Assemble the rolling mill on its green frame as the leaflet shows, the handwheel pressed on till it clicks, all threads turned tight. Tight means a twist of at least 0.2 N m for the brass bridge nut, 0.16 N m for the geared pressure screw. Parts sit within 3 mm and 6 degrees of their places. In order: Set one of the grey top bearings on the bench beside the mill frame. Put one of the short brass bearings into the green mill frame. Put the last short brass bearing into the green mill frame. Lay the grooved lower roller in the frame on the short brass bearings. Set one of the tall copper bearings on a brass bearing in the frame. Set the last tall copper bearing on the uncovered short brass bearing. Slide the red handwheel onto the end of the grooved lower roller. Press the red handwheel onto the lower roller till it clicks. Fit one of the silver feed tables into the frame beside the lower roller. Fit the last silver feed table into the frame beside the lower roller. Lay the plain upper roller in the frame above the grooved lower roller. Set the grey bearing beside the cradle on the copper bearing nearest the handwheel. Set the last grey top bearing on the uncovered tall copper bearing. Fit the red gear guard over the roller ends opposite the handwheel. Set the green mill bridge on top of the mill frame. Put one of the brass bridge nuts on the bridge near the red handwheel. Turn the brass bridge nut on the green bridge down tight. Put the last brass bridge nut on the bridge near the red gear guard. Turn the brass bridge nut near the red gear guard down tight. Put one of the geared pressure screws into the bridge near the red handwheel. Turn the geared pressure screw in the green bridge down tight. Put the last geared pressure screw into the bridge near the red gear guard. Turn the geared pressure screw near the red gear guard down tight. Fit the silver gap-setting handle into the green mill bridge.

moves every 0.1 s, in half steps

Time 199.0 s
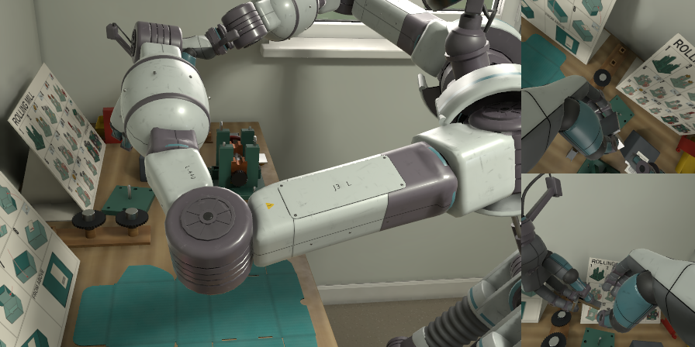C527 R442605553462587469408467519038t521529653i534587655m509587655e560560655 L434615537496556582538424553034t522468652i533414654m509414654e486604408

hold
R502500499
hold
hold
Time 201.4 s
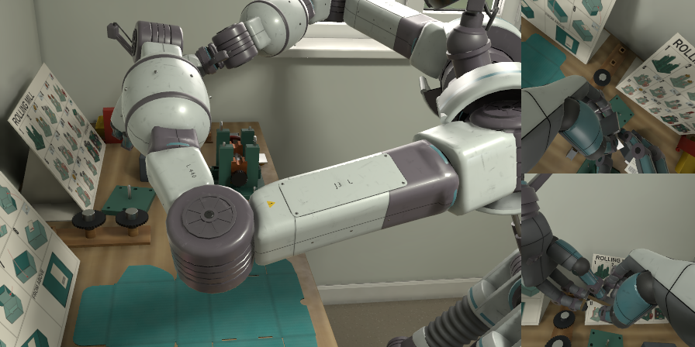C527 R437615548460587469408466521021t521538653i534577654m509580654e552565651 L435615537496556583538424553034t521468652i533414654m509414654e486604408

Rt500504500i500496500m500496500
Rt500504500i500496500m500496500 Lt501490498i500510498m499511496
Rt500504500i500496500m500496500
Rt500504500i500501500m500496500
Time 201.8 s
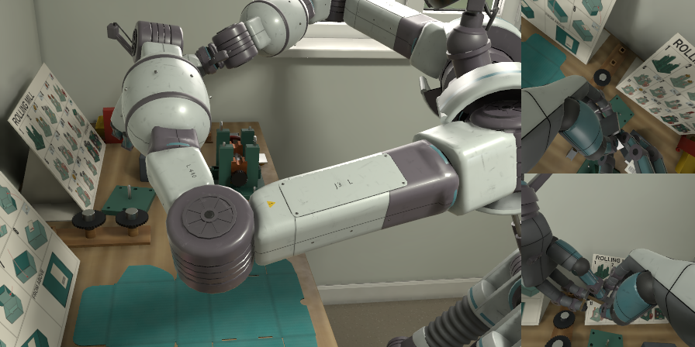C527 R437615548460586469409466521012t522542654i534574655m509575654e552565651 L435615537496556582538424553034t521469652i534415654m509414654e486604408

Rt500499500m500496500
Rt500501500i500499500m499500500
Rt501509497i499494499m499497498
Rt501518495i499491498m499494497
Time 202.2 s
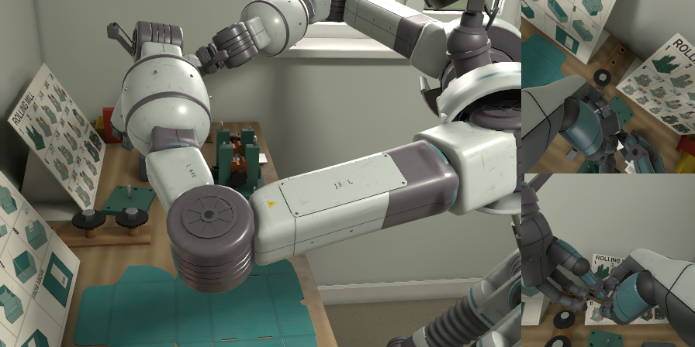C527 R437615548460586469409466521010t522543653i534573655m508574654e552565651 L435615537496556582538424553034t521469652i534415654m509414654e486604408

Rt502522492i498489496m500491496
hold
Rt502520493i498489496m500490496
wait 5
R501500502
hold
hold
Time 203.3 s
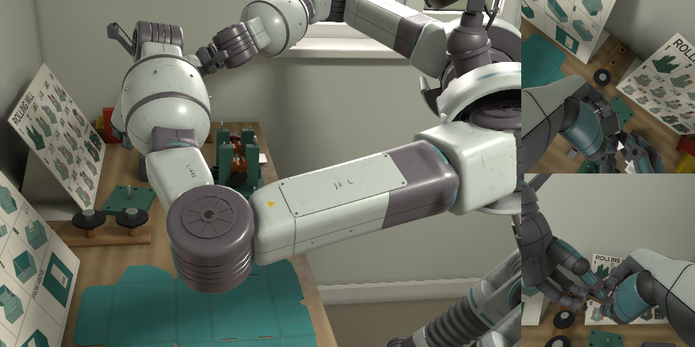C527 R437615548460586469409465521008t522544653i534573655m510573654e552565651 L435615537496556582538424553035t521470652i534415654m509415654e486604408

Lt502488499
Lt501491499i499506499m500508498
Lt500497499i500502499m500503499
Lt500500499i500500499m500500499
Li500499500m500499500
Lt500501500
Li500499500m500499500
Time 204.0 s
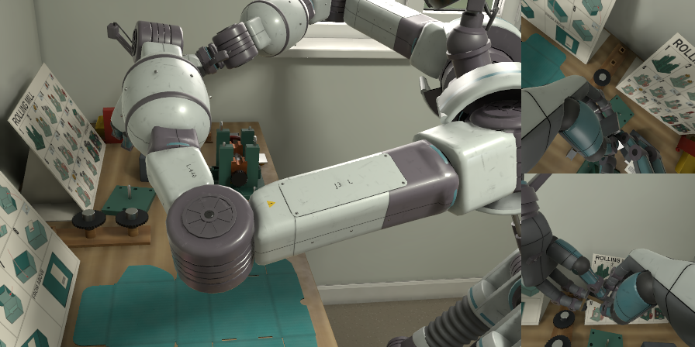C527 R437615548460587469409466521008t522544653i534573655m510573654e552565651 L435615537496556583538424553039t521471652i534413654m509412654e486604409

Lt500503501i500498500m500497500
Lt500508501i500491500m500492500
Lt500509501i500490500m500492500
Lt500506500i500494500m500495500
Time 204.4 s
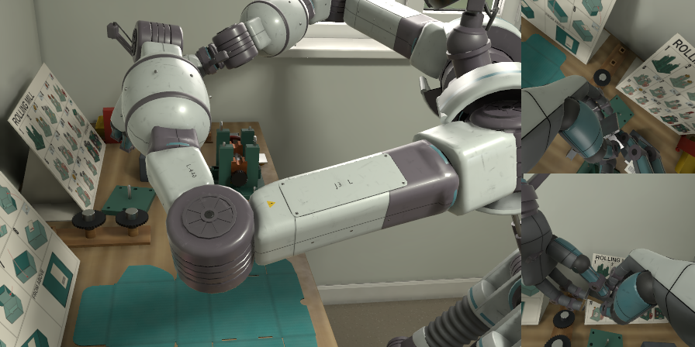C527 R437615548460587469408466521008t522544653i534573655m510573654e552565651 L435615537496556583538424553055t521479653i534404654m509404654e486604408

Lt501502500
hold
L502500499502502499500t500501500i499499500m500499500
L500500497511504498500t500505500i499496500m500495500
L499500493520508498500t500507500i500494500m500493500
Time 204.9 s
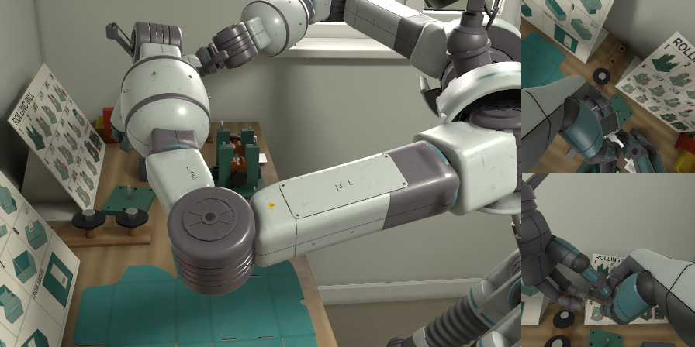C527 R437615548460587469408466521008t522544653i534573655m510573654e552565651 L435615537498553584538422550060t521482653i533402654m509402654e487605407

L499502490524510497500
L499498490526510496500
L499500493526512496500
L499500493526512496500
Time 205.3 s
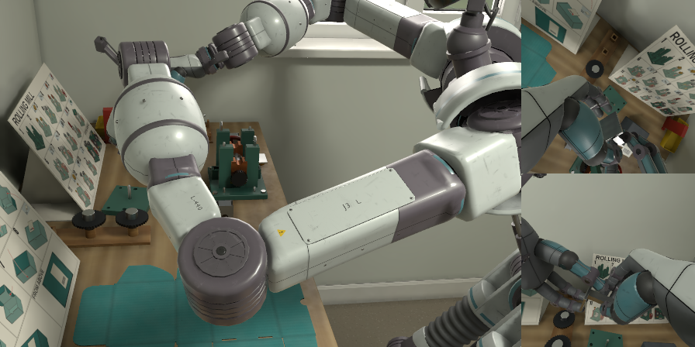C527 R437615548460587469408466521008t522544653i534573655m510573654e552565651 L435614536506537593539414532070t521487653i534397654m509397654e492613401

L499500493526510496500
L499500493524510497500
R502498499 L499500496514506498500
hold
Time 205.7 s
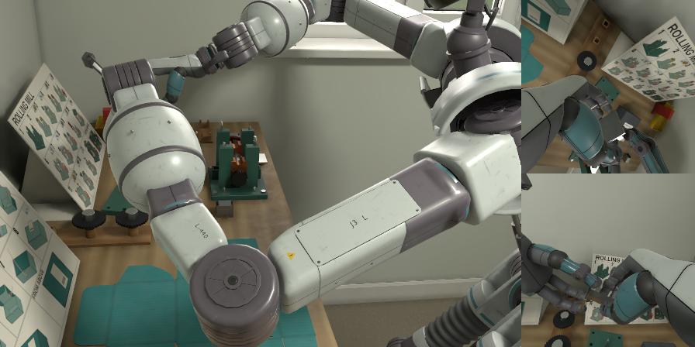C527 R437615548460587469408466521008t522544653i534573655m510573654e552565651 L435613535514522596539409516070t521487653i534397654m509397654e496619397

L501500502
hold
hold
hold
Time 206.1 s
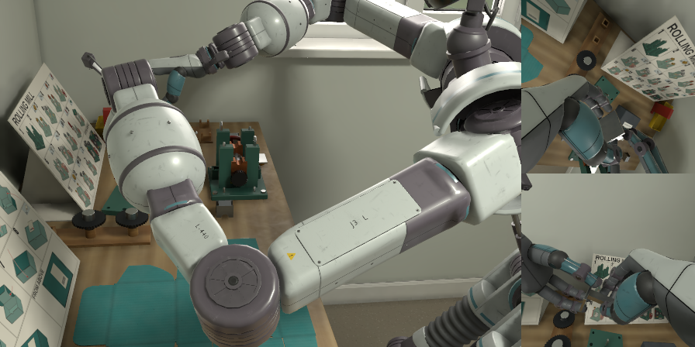C527 R437615548460587469408466521008t522544653i534573655m510573654e552565651 L435613535514522597539409515070t521487653i534397654m509397654e496619397

L502502496504498499500
L503502495507496496500t500496500i500502500m500501500
L503500495505496496500t500493500i500506500m500505500
hold
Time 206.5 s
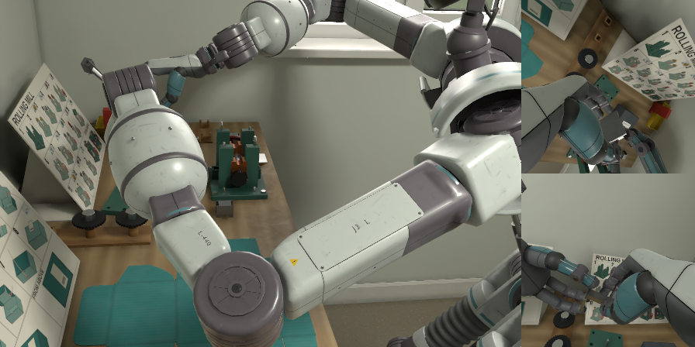C527 R437615548460587469408466521008t522544653i534573655m510573654e552565651 L435613534512519597537408513062t521482653i534401654m509400654e497621395

Lt500495500i500505500m500505500
Lt500497500i500505500m500505500
Lt500497500i500505500m500505500
Lt500497500i500505500m500505500
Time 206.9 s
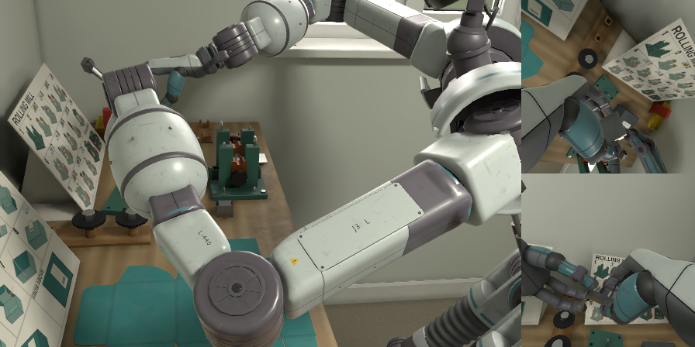C527 R437615548460587469408466521008t521544653i534573655m510573654e552565651 L435613534512519597537408513053t521479653i534406654m509406654e497621395

L500500500t500497500i500499500m500504500
Lt500498500i500501500m500501500
Lt501491499i499504499m500503499
Lt501484498i499508499m500507498
Lt501482497i499509499m500508498
Lt501482497i499510499m500509498
R500498500 Lt501482497m500510498
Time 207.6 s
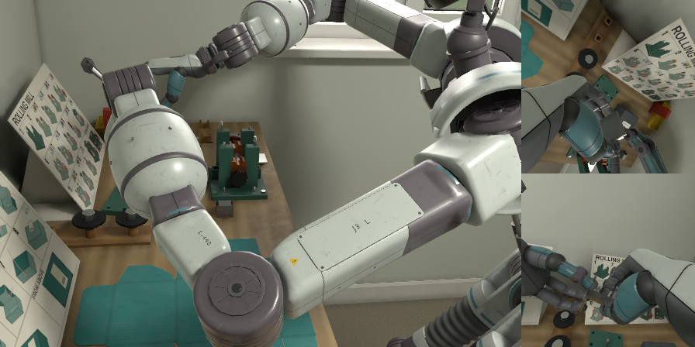C527 R437615548460587469408466521008t521544653i534573655m510573654e552565651 L435613534512519597537408513049t521477653i534408655m509408654e497621395

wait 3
Rt501510497i499494498m499495498
Rt501500500i500499500m500499500
Rt500499500i500501500m500501500
Ri500501500
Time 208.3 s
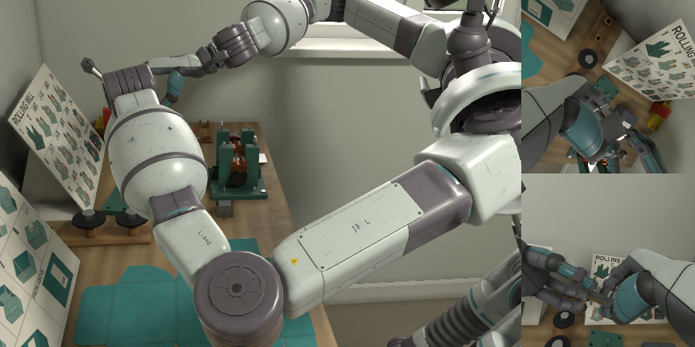C527 R437614548460587469408466521012t521541653i534574655m510574654e552565651 L435613534512519597537408513049t521477653i533408655m509408654e497621395

Rt500500499i500501500m500501500
Ri500501500m500501500
Rt500496500i500505500m500505500
Rt500491500i500508500m500508500
Rt500489500i500509500m500509500
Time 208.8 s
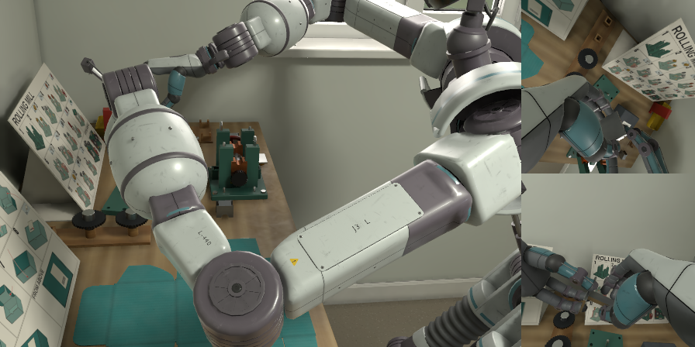C527 R437614548460586469409466521025t521535653i534580655m510581654e552565651 L435613534512519597537408514049t521477653i533408655m509408654e497621395

Rt500493500
hold
hold
R503494503
R509482508
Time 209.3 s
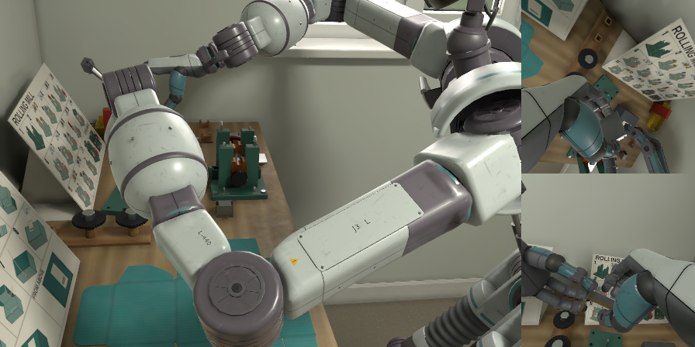C527 R437614548460587469408466521034t521530653i534585655m510585654e552564651 L435614534512519597537408514049t521477653i533408655m509408654e497621395

R515468514
R520460520
R524456527
R525458531
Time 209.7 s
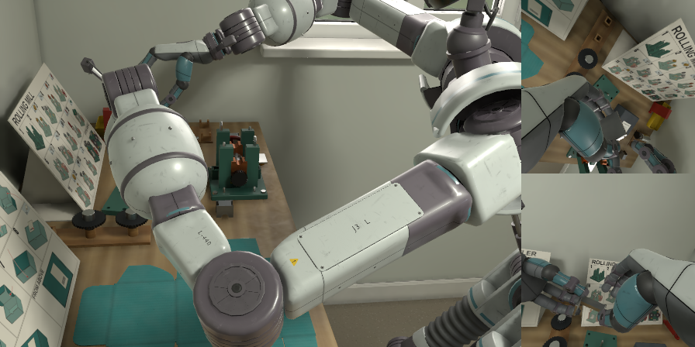C527 R441606552460586469409465521034t521530653i534585655m510585654e558562655 L435613534512519597537408513049t521477653i533408655m509408654e497621395

R523462533e540480518 Le499500498
R518468530
R511478522
hold
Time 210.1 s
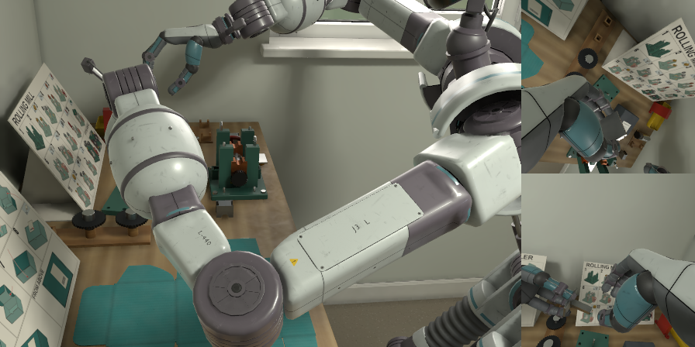C527 R445599558460586469409465521034t521530653i534585655m510585654e566559658 L435613534512519597537408513049t521477653i533408655m509408654e497621395

hold
hold
hold
R500502516t500499500i500502500m499502500 L509502513497502503500
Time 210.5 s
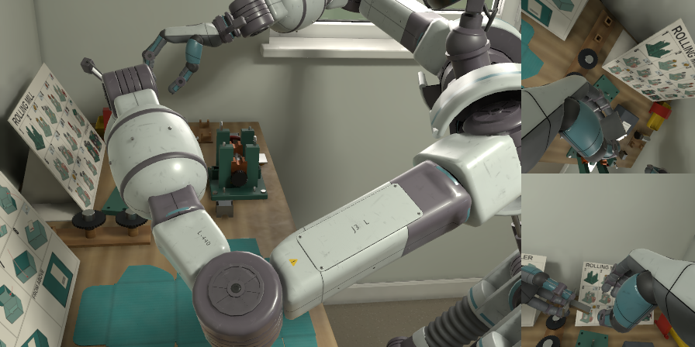C527 R445599558460587469408466521034t521530653i534585655m510585654e566559658 L435614534512519597537408514049t521477653i533408655m509408654e497621395

R498506534502500499500t500495500i500506500m499505500 L521506530493506504500
R497510551503498497500t500492500i500509500m500508500 L530508546490508506500
R496512562503496497500t500492500m500507500e536506516 L533512556484510509500
R494514572505496496500e539504517 L540514566475518514500
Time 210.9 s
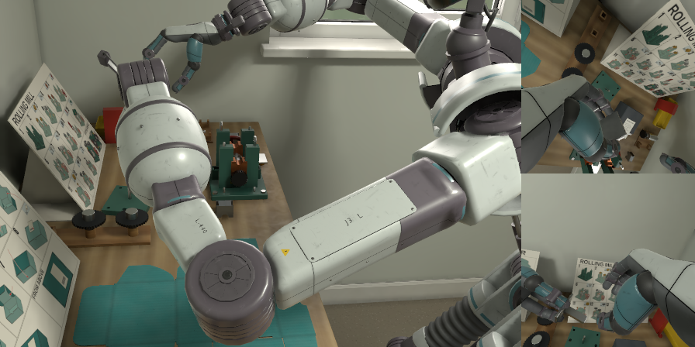C527 R444601568462588470408467519049t521523653i534593655m509593654e572561661 L441616543516528595542411519049t521477653i533408655m509408654e493619402

R492514582506496495500m500502500e543504518 L545512572466524519500
R491518596509492492500e540502515 L542510569460526524500e454442581
R489520608512490489500e537498512 L538508565459528526500e458434585
R489520611515488487500e529496509 L534506560457528527500e462434590
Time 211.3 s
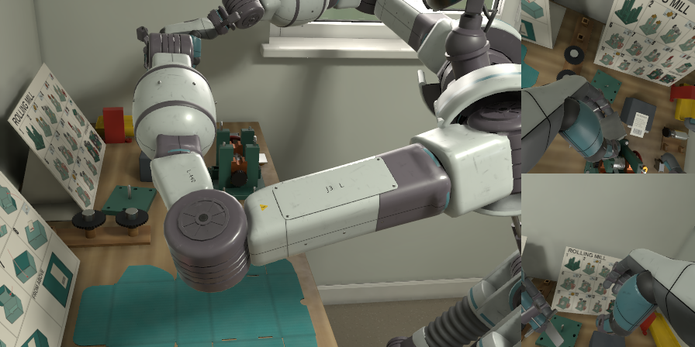C527 R443605589469592475405471512053t521521653i534594655m509595654e581561664 L451620557526556579561427531049t521477653i533408655m509408654e484608419

R489522611518486487500e518498505 L535508558457528527500e467436593
R487522610519486486500e510500502 L532506555457530527500t503481497m499509498e474436595
R486520611521486487500e501500502 L532506555458530528500e481434597
R487526610521486487500e498504501 L536510556458528528500e487438597
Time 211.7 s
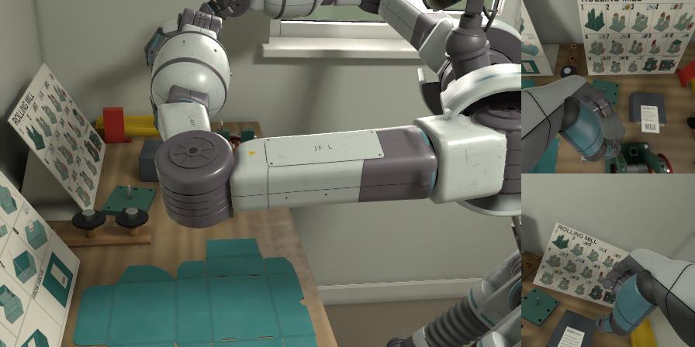C527 R440610614481597485402481498053t521521653i534594655m509595654e583561665 L458623568526582550581453535049t522477653i533408655m509408655e478595439

R490528607518488490500e497508500 L539512559460528530500e493442602
R492530600515490492500e498512501 L541518565460530530500e500446609
R491530590513494497500e498514501 L546522571461528529500e507450614
R492534576509496498500e497514503 L552536577466526528500e515464620
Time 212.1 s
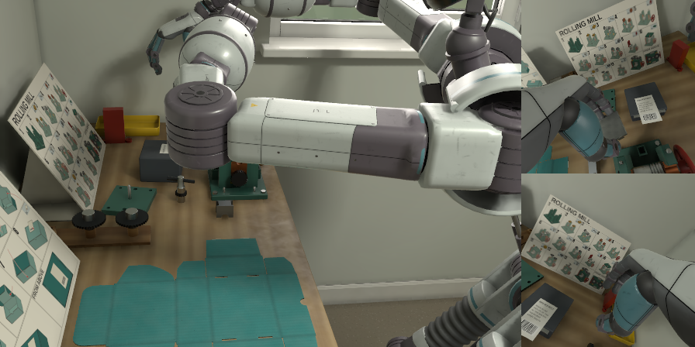C527 R439617636488599495401488489053t521521653i534594655m509595654e582563666 L466628581513597518595482526049t522477653i533407655m509408655e478583463

R495536561506498498500 L554548577471522525500t500482496i500510498e521480615
R496536541504498499500 L540562555480516517500e519502585
R499536523504498499500 L522572528488508511500e512522548
R498520510 L507566508e506530519
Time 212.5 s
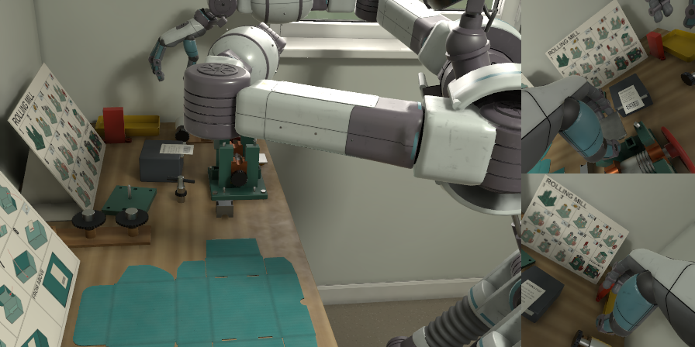C527 R438625647490599498401490486053t521521653i534594655m509595654e581566666 L474641592501600500599499515049t521477653i534408654m509408655e482582482

L503558500500502500500e501530504
L500544497
L502532499
L500514500
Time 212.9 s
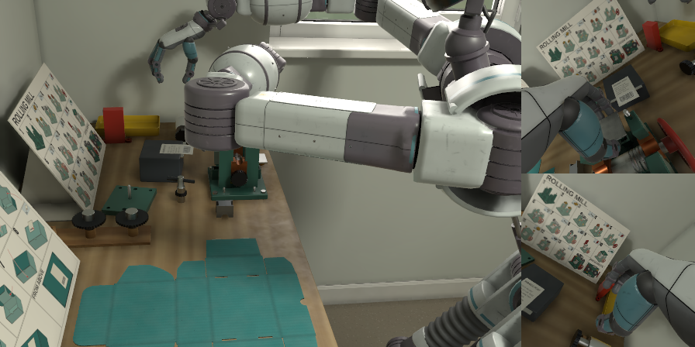C527 R438626647490599499402490486053t521521653i534594655m509595654e581567666 L475652592501600500599499514049t521477653i534408654m509408655e482588483

L500504500
hold
hold
hold
hold
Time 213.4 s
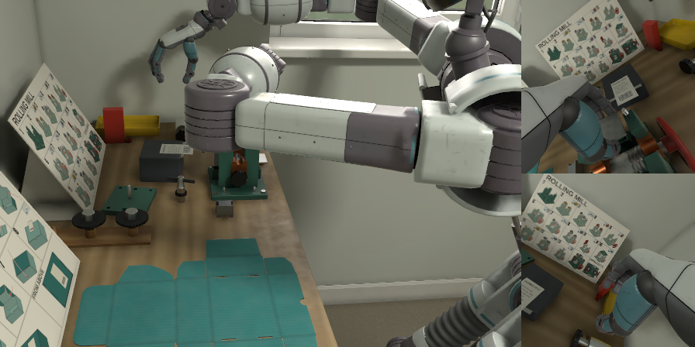C527 R438626647490599499401490486053t521521653i534594655m509595654e581567666 L475652592501600500599499514049t521477653i534408654m509408655e482589483

L502498499501498502500
L503500497503496503500
L502502499
L502504499
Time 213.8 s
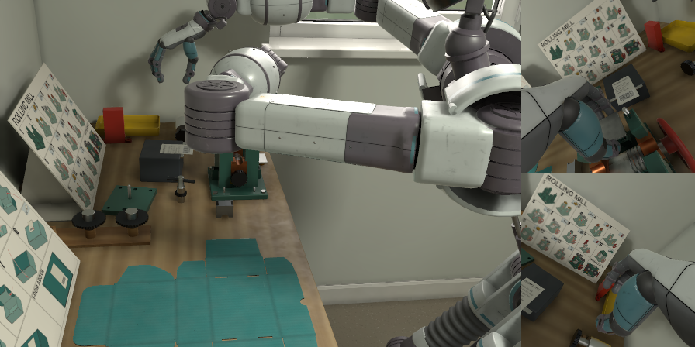C527 R438626647490599499401490486053t521521653i534594655m509595654e581567666 L475653592499600502599501516049t521477653i534408654m509408655e482589483

L500508500
L500510500
L500508500
L500506500
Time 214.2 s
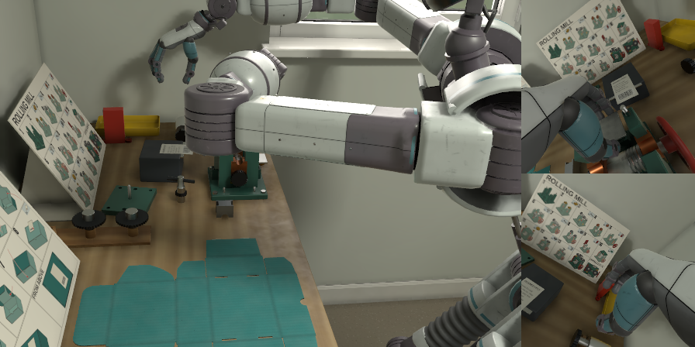C527 R438626647490599499401490486053t521521653i534594655m509595654e581567666 L475654592499600502599500516049t521477653i534408654m509408655e482590483

hold
hold
L502500499
hold
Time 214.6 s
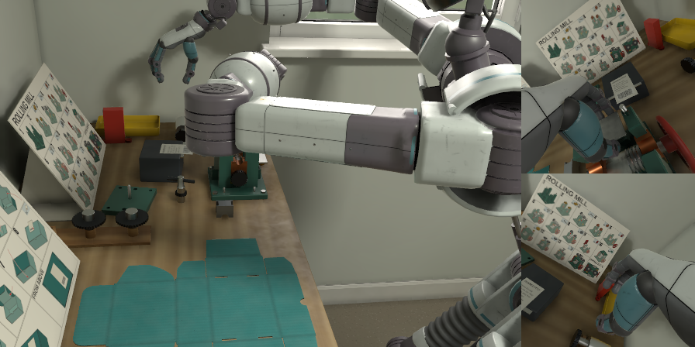C527 R438626647490599499401490486053t521521653i534594655m509595654e581567666 L475655592499600502599500516049t521477653i534408654m509408655e482591483

hold
hold
L500504500
L500510500
L501514502t502481497i499509499m499509497
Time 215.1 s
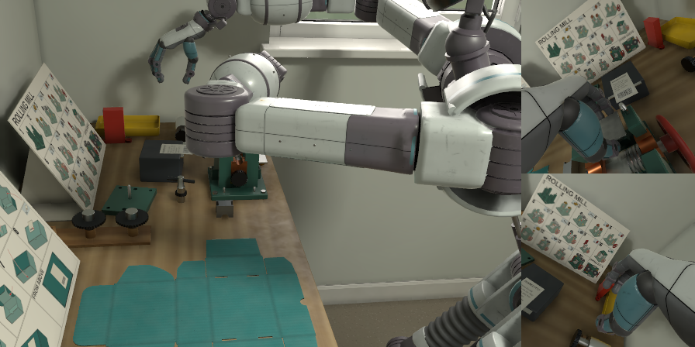C527 R438626647490599499401490486053t521521653i534594655m509595654e581567666 L475656592499600502599501516049t521477653i534408654m509408655e482591483

L501514502
L500512500e501500502
L500508500
L500504500
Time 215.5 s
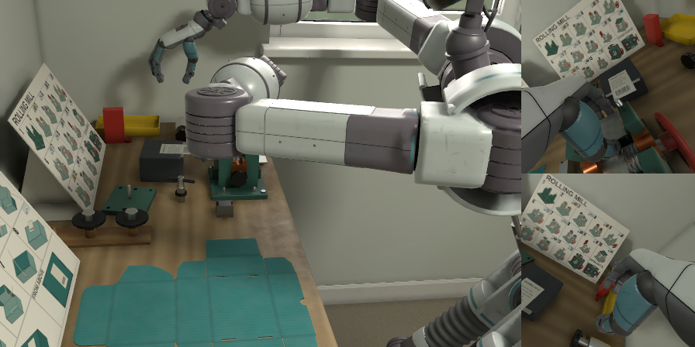C527 R438626647490599499402490486053t521521653i534594655m509595654e581566666 L475659592499600502599501516049t522477653i534408655m508408654e482592483

L502506499
hold
R500500500
L500500500
hold
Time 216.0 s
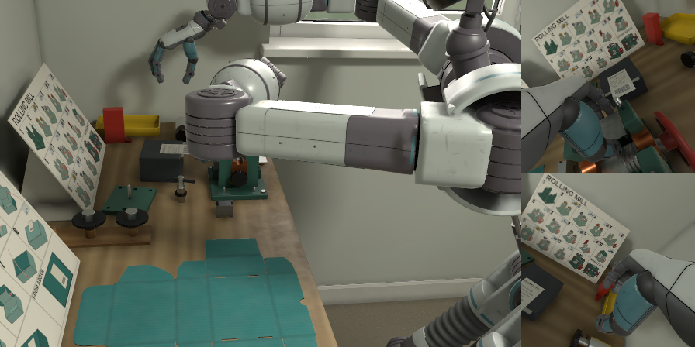C527 R438626647490599499401490486053t521521653i534594655m509595654e581566666 L475660592499600502599501516049t522477653i534408655m508408654e482593483

hold
Lt500491499i500505499m500505499
L500498500t499500500i500501500m500501500
Lt500501500i500499500m500499500
L503498500
